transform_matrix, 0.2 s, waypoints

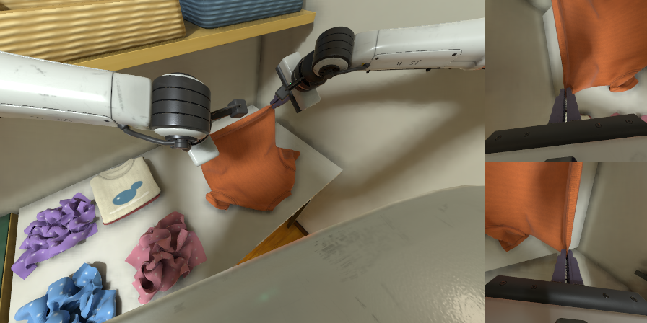R 564 -297 1001, 64 -2 -77, 75 23 62, 3. L 478 -12 1001, 63 1 -77, -75 -23 -62, 4. Base. Head -20 52. Camera 141 -26 1311, 58 -21 -79, -34 -94 0
right matrix: -0.167 0.752 0.638 0.564 0.973 0.231 -0.017 -0.297 -0.160 0.617 -0.770 1.001; gripper: 0.003
left matrix: 0.186 -0.751 0.634 0.478 -0.973 -0.230 0.013 -0.012 0.137 -0.619 -0.773 1.001; gripper: 0.004
base: 0.000 0.000 0.000
head: -0.347 0.909

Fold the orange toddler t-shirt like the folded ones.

right matrix: -0.155 0.755 0.637 0.562 0.975 0.222 -0.026 -0.302 -0.161 0.617 -0.770 1.001; gripper: 0.002
left matrix: 0.178 -0.755 0.632 0.478 -0.974 -0.225 0.005 -0.017 0.138 -0.617 -0.775 1.001; gripper: 0.002
base: 0.000 0.000 0.017
